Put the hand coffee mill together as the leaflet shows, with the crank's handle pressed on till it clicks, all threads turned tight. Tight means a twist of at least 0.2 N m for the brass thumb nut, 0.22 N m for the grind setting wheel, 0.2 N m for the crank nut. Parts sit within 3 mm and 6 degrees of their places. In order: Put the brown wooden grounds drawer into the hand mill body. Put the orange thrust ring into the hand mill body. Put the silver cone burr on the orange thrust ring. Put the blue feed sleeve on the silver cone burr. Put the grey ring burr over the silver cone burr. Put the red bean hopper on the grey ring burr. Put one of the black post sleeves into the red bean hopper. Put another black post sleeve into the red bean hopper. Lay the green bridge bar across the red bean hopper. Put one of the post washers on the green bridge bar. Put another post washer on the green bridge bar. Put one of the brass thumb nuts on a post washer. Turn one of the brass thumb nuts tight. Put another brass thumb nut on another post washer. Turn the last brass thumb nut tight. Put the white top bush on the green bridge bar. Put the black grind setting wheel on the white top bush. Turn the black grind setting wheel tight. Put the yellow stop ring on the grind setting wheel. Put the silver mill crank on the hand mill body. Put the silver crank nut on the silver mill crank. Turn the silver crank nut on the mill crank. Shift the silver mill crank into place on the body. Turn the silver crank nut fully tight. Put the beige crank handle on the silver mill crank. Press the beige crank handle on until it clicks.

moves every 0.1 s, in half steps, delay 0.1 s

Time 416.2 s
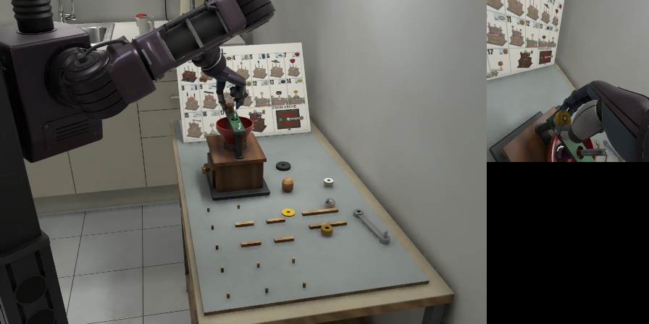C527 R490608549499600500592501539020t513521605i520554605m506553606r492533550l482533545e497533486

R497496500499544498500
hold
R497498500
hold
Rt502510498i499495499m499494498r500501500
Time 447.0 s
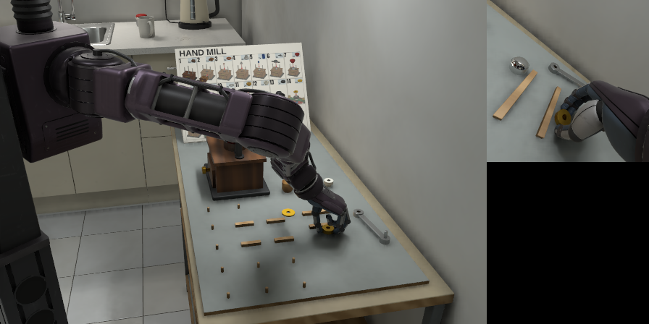C527 R546654473500600500600500501023t512521605i520558605m506556605r492534556l482533550e507569421

Rt501510498i499495499m500499499r500500498l500500499
Rl501500498
Rt500507498i500497499r500500497
Rt500507498i500496499m500497499l501500498
Rt500508498i499495499r500500498l500500498
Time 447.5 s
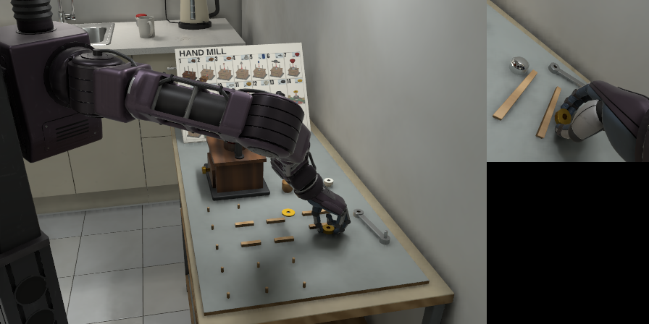C527 R546654473500600500600500501021t513523604i520557605m506556605r492534553l483533548e507569421

Ri499495499r500500498l500500498
Rt501508498r500500498l500500498
R498488501m500496498r500500498
R498468501t501509498r500500498l500500498
R492448506500490500500r500500498
R480438516500470500500i499494499l500501498
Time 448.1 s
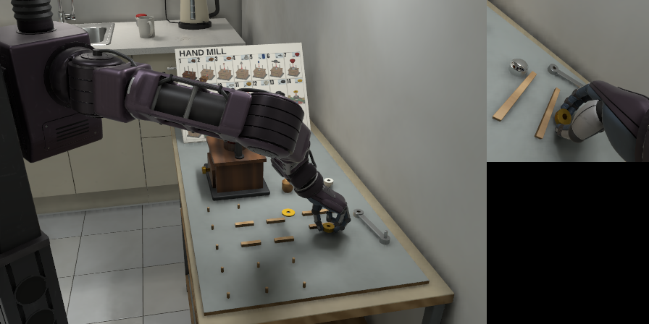C527 R546651474500600500600500501021t512523604i520557605m506556604r492534550l482533545e507567419

R468440527500452500500r500501498
R461448535500438500500t501511498m499496499
R459454539500432500500t502512497m499495499l500501499
R457456540500430500500r499501499
R457458540500430500500i500493498
